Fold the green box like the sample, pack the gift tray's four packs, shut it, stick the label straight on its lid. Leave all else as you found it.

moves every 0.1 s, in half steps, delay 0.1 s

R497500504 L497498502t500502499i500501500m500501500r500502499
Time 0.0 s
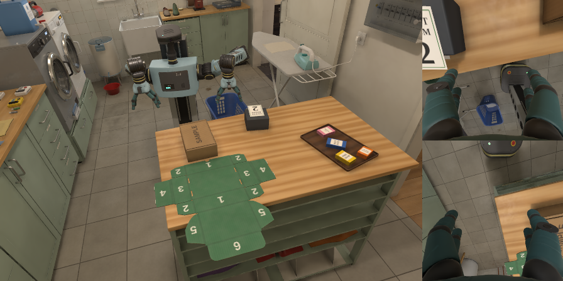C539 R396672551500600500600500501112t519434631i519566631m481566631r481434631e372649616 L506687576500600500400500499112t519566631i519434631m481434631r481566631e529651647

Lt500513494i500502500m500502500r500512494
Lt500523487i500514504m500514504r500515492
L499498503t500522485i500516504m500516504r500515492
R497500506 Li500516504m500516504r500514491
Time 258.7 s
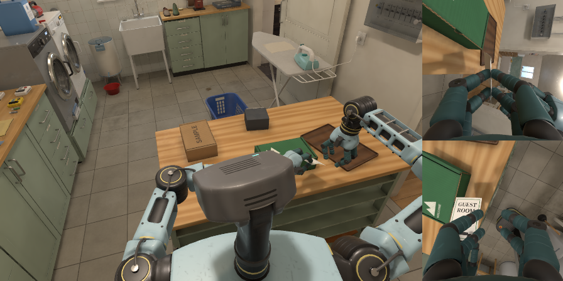C539 R595668425491599511561514422028t519477631i519522631m481522631r481478631e623628346 L571673431573538557529407523000t519503631i519491631m481492631r481503631e454646381

B506443541
B506444540
B506446538
B506447537
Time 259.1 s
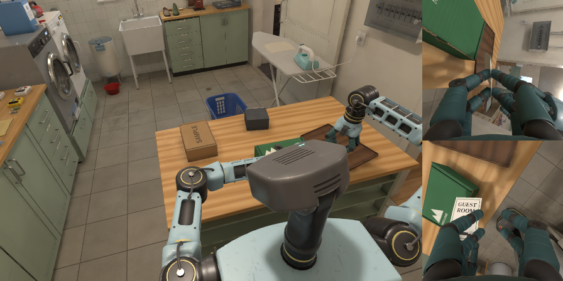C539 R603668440490599510571514431028t519477631i519522631m481522631r481478631e641628366 L579673443565538566526407527000t519503631i519491631m481492631r481503631e470646378

B506449536
B505452535
B504454533
B504456531
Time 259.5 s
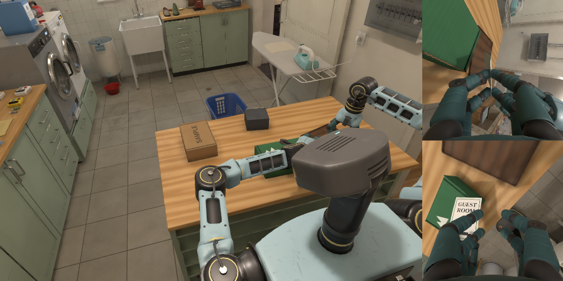C539 R609668455489599509579514440028t519477631i519522631m481522631r481478631e658628389 L585673455556538573523407530000t519503631i519491631m481492631r481503631e486646378

B504458529
B504461527
B504464526
B504466524
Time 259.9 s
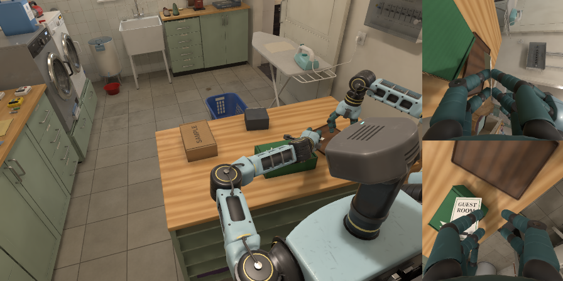C539 R613668465488599508583514446028t519477631i519522631m481522631r481478631e665628401 L588673463551538578521407532000t519503631i519491631m481492631r481503631e494646379

B503469522
B502472520
B502475518
B502478516
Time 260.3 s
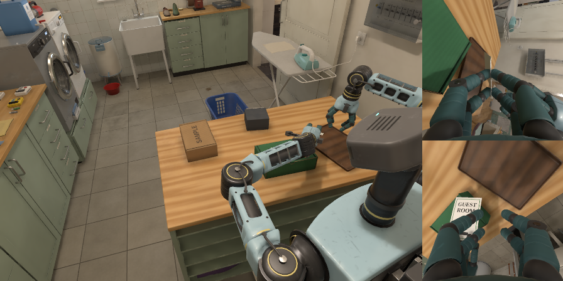C539 R614668475488599507587514452028t519477631i519522631m481522631r481478631e673628416 L590673471545538581518407533000t519503631i519491631m481492631r481503631e504646380

B502481513
B501484511
B501487509
B501490507
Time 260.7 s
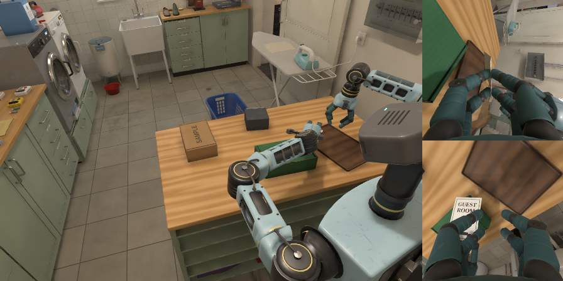C539 R615668480487599506588514455028t519477631i519522631m481522631r481478631e676628423 L591673475542538583517407534000t519503631i519491631m481492631r481503631e508646381

B501494504
B500497502
hold
Li500515492
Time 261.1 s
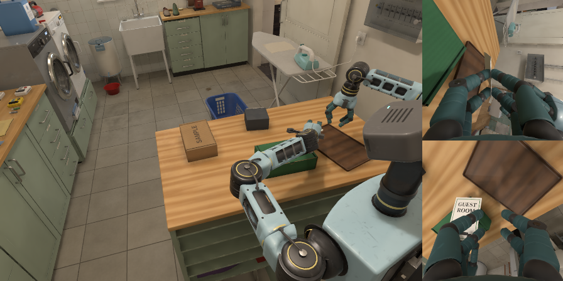C539 R615668481487599506589514456028t519477631i519522631m481522631r481478631e676628425 L591673476541538583517407534000t519503631i519491631m481492631r481503631e510646381

hold
hold
hold
B498498504
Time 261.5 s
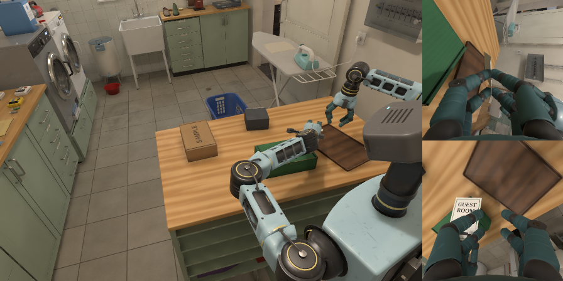C539 R616668481487599506589514456028t519478631i519522631m481522631r481478631e676628425 L592673476541538583517407534000t519503631i519491630m481492631r481503631e510646381

B494491513
B489482526
B483473539
B478466550
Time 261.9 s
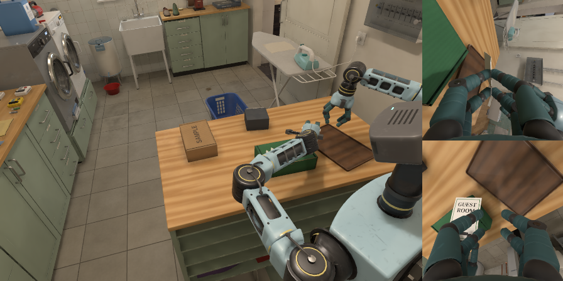C539 R612668482487599505592514463028t519477631i519522631m481522631r481478631e678628430 L588673475535538586514407535000t519503631i519491630m481492631r481503631e515646375

B475460560
B473455567
B471451572
B470450574
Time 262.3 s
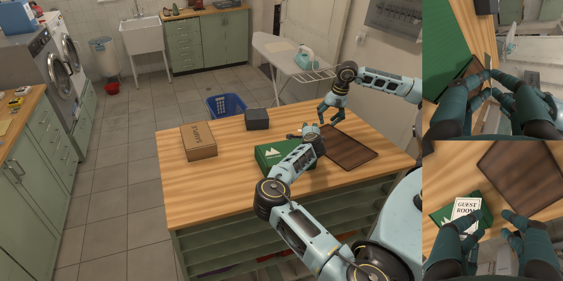C539 R605668483486599503597514482028t519477631i519522631m481522631r481478631e679628446 L583673471517538591507407537000t519503631i519491630m481492631r481503631e530646358

B470450573
B471451571
B472455566
B475460559
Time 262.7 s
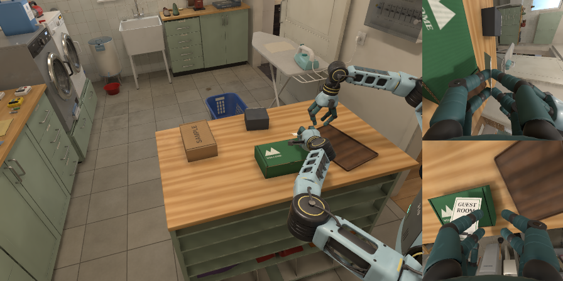C539 R597668482486599500599514501028t519477631i519522631m481522631r481478631e677628458 L578673467499538593500407538000t519503631i519491630m481492631r481503631e545646347

B479467550
B484474539
B489482527
B494491514
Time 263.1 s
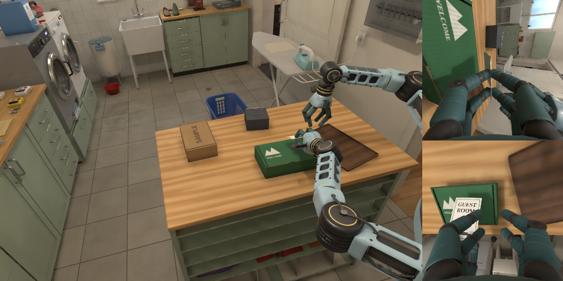C539 R591668481486599498598514516028t519477631i519522631m481522631r481478631e673628471 L575673463486538592494407537000t519503631i519491630m481492631r481503631e563646338

hold
hold
hold
hold
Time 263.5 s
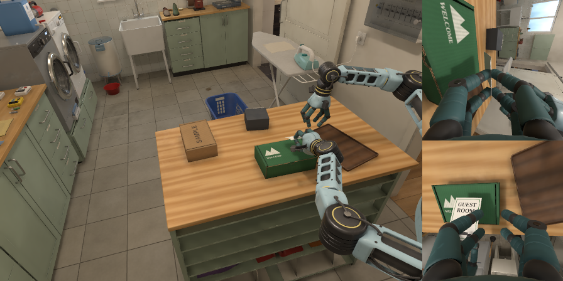C539 R591668481486599498598514516028t519477631i519522631m481522631r481478631e673628471 L574673462485538591494407537000t519503631i519491630m481492631r481503631e563646338

hold
hold
hold
hold
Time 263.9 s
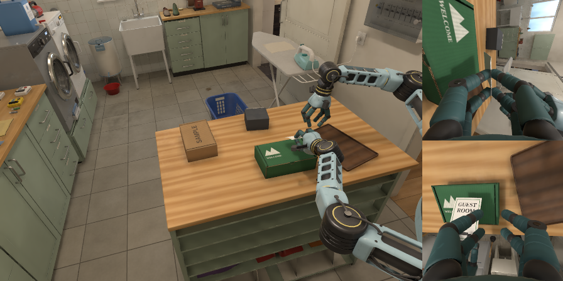C539 R591668481486599498598514516028t519477631i519522631m481522631r481478631e673628471 L575673463485538591494407537000t519503631i519491630m481492631r481503631e563646338

R477514497495498496500 L486520499500498500500
R455530498490498490500 L473542501500494500500
R436542499486496487500 L473558506
R427548500485496485500 L481564506
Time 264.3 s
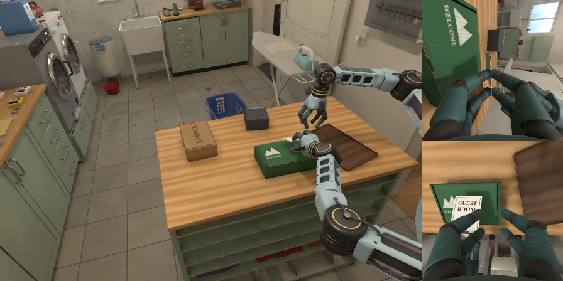C539 R586671481491599493598511517028t519477631i519522631m481522631r481478631e665626471 L571678463483538591493407537000t519503631i519491630m481492631r481503631e564650339

R426548498485496485500 L493558504497498499500
R426548498485496485500 L500552500493500499500
R426548498485496485500 L503544496490500499500e510502513
R429552496486498487500 L503540494490500499500
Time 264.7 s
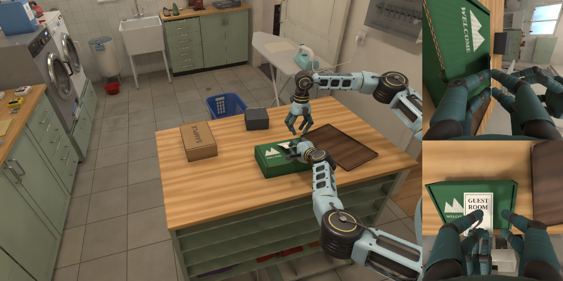C539 R574679481500599484598503518028t519477631i519522631m481522631r481478631e647627467 L570687464483541590492409540000t519503631i519491630m481492631r481503631e565654340

R449570494491498491500 L501528493492500498500
R472586495
R491580496 Li500514493
R501560497
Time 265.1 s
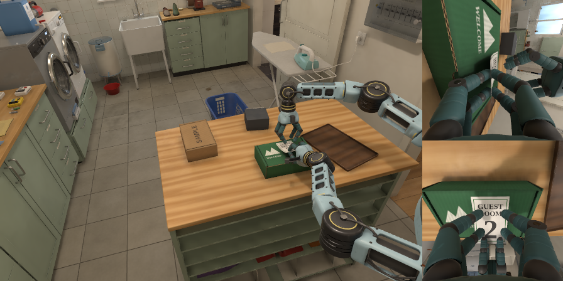C539 R567692481504598479598500519028t519477631i519522631m481522631r481478631e636633464 L570691464483544588491410543000t519503631i519491630m481492631r481503631e566654341

R503534498
hold
hold
hold
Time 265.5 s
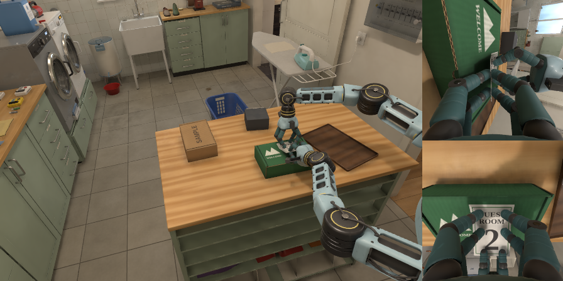C539 R567695481504598480598500519026t519478631i519521630m481522631r481478631e636635464 L571691464483544588492410543000t519503631i519491630m481492631r481503631e566654341

Rt499499501i500502501
Ri500503501
hold
hold
Ri500504501 L498502497
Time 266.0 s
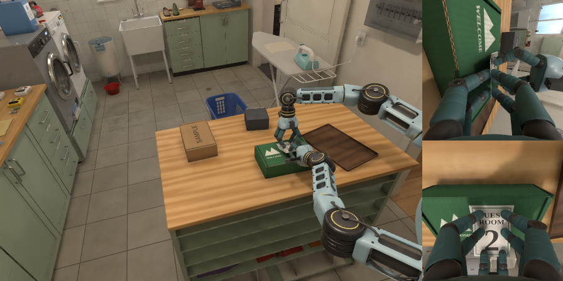C539 R567695481503598480598501519026t518478631i519521630m481522631r481478631e636635464 L571691464483544588492410543000t519503631i519491630m481492631r481503631e566654341

R503508496t500498501i500504502 L497502495
hold
hold
Ri500505502 Li500513494r500484491
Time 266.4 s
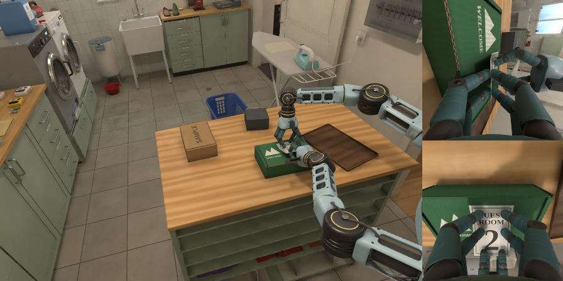C539 R567695481503598481598501519026t518478631i519521631m481522631r481478631e637635464 L570691463483544588492410543000t519503631i519491630m481492631r481503631e565654341

Rt500498501 Lt500495498i500506497m500507497r500492496
Ri500506502 Lt500501500i500499500m500499500r500501500
Lt500503500i500498500m500497500r500503500
Rt500497501 Lt500505500i500496500m500496500r500505500
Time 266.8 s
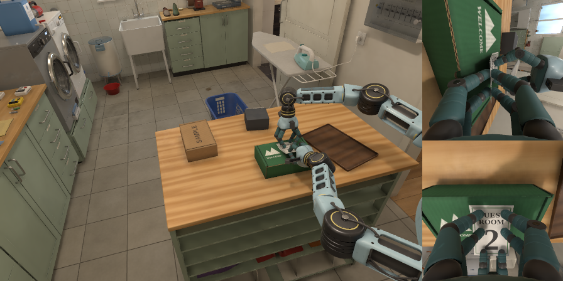C539 R567695481503598481598501519026t518478631i519521631m481522631r481478631e636635464 L570691463483544588491410543000t519504631i519489631m481490631r481504631e565654340

Ri500507501 Lt500514500i500489500m500488500r500513500
Li500490500m500488499
Lt500508500i500496500m500488499
Rt500496501i500507502
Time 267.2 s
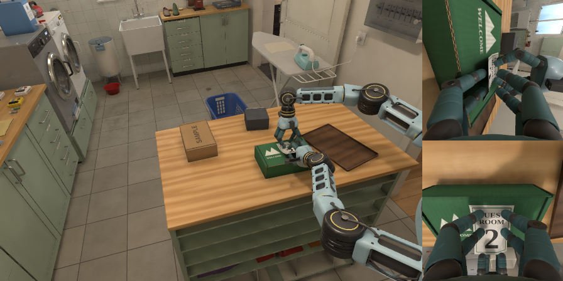C539 R567695481503598481598501519027t518479631i519522631m481522631r481478631e637635464 L570692463483544588491410543020t519517631i519481631m481479631r481516631e565654340

hold
hold
Rt500495500 L502500495m500499500
Ri500507502
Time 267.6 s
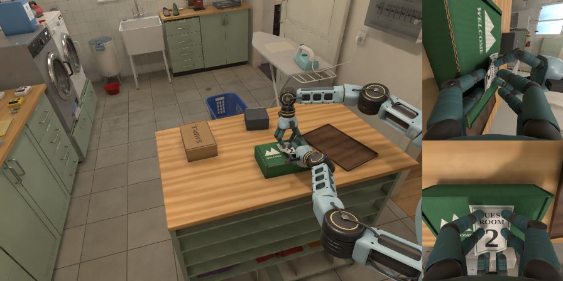C539 R567695481503598481598501519027t518478631i519522631m481522631r481478631e637635464 L570691463483544588491410543019t519517631i519482631m481476630r481517631e565654340

Rt501495501 L502500495m500500501
L502500492m500501500
Rt500499500i500502501m500499500r500502500 L503498489m500501500
Rt500504499i500494499m500493498r500507498 L503498489m500502500
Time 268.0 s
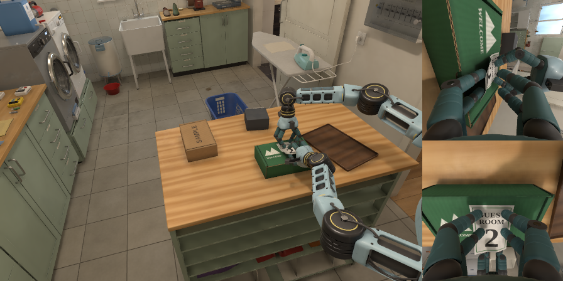C539 R567695481503598481598500519030t519476631i519522631m481522631r481478631e636635464 L570692463483544588491410543019t519517631i519482631m481477631r481517631e565654340

Rt500506498i500491497m500490497r500510497 L500498488m500503500
Ri500491498m500492498 L501500490m500505500
Ri500493498m500496499r500503499 L503500489
Rt500502501i500500501m500502501r500498501 L502500487
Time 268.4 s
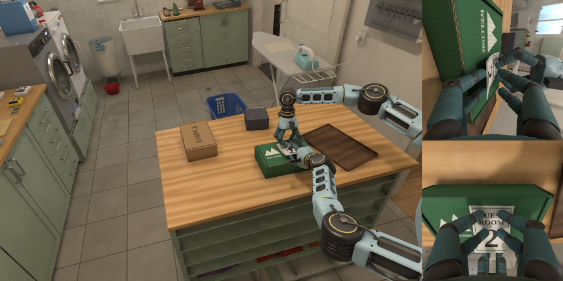C539 R567695481503598480598501519019t519480629i519515629m481514629r481486629e636635464 L570691461483544588491410543019t519517631i519482631m481481631r481517631e564655339

Rt500500501i500503501m500504501r500496501 L504498482
Ri500504502m500505502r500495502 L505498476
Rt500499501i500505501m500504501r500496501 L507494464
Rm500504501r500496501 L513488449
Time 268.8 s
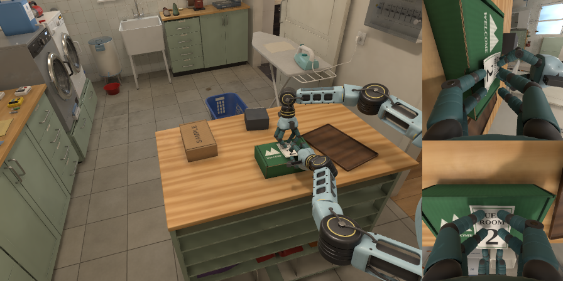C539 R567695481503598480598501519018t519480630i519515629m481517630r481483630e637635464 L571691458483544588492410543019t519517631i519482631m481482631r481517631e563655337

Rt500498501 L511486450
Ri500505501
L502494483
Rm500501500r500499500
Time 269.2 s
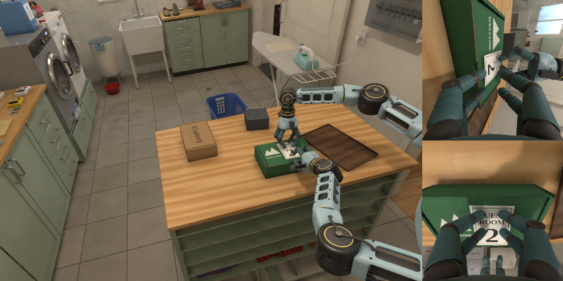C539 R567695481503598480598501519021t519480630i519518629m481520630r481480630e637635464 L572690452483544588491410543019t519517631i519482631m481483631r481517631e559655331

hold
hold
R503508498514500501500r500499500 L470486487494504501500e490460487
R503508498529500502500 L437470473488508500500
R504512495535500506500m500501500 L413456464486510499500
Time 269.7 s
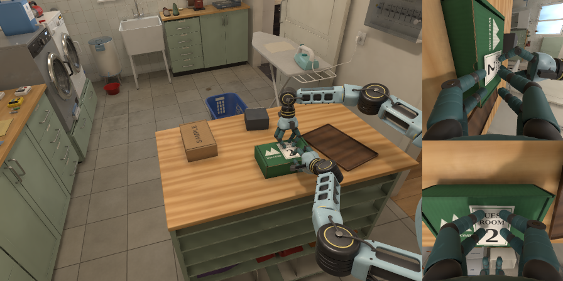C539 R567695481502599484598501519022t518480630i519518629m481521630r481479630e638633465 L570689451484545588492411545019t519517631i519482631m481483631r481517631e558650329

R503512494532500505500i500503501 L402450461483510498500
R503498496523502503500e516478500 L400446460483510498500
R504486495i500501501 L398444461483510498500
R507486480507500501500m500499500r500501500 L398442461485510497500
